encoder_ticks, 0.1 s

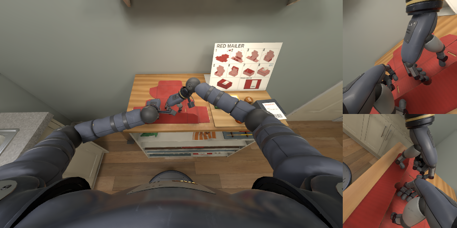R joints 54 22 -68 77 79 -65 -47, 525 -22 900, 1 -9 -100, -1 100 -9, 41, tips 15 19 125, 21 76 126, 4 74 126, -12 76 122, -27 78 109. L joints 44 32 -75 111 5 -80 77, 511 77 920, 17 0 -99, -99 -1 -17, 31, tips 15 -15 108, 16 -79 109, 6 -44 74, -10 -40 66, -22 -39 60. Torso joints 798. Base. Head 0 57. Camera 115 -2 1496, 55 0 -84, 0 -100 0
2663,2296,1275,2925,2944,1303,1514,41,15,19,125,21,76,126,4,74,126,-12,76,122,-27,78,109,2545,2415,1193,3315,2105,1141,2928,31,15,-15,108,16,-79,109,6,-44,74,-10,-40,66,-22,-39,60,798,0,0,2048,2047,2698

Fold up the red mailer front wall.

2661,2284,1262,2901,2933,1302,1510,48,15,18,124,22,90,127,3,74,126,-12,75,122,-27,78,109,2545,2421,1194,3304,2107,1157,2924,28,13,-18,109,15,-79,109,6,-44,74,-10,-40,66,-21,-39,60,797,0,0,2048,2047,2698
